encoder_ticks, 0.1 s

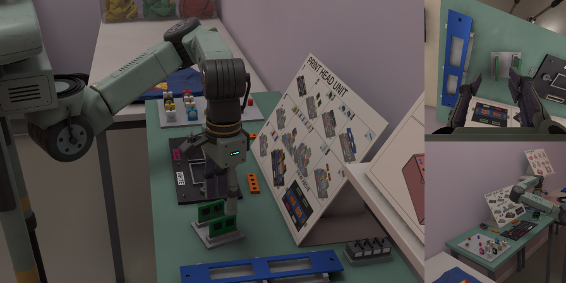R joints -18 111 73 119 64 94 71, 491 -282 107, 0 0 -100, -7 100 0, 55. Torso joints 618. Base. Camera 182 -994 644, 33 82 -47, 93 -38 -1
1842,3310,2879,3404,2773,3115,2856,55,618,0,0,2048

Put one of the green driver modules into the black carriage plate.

1839,3300,2895,3419,2788,3101,2851,18,618,0,0,2048
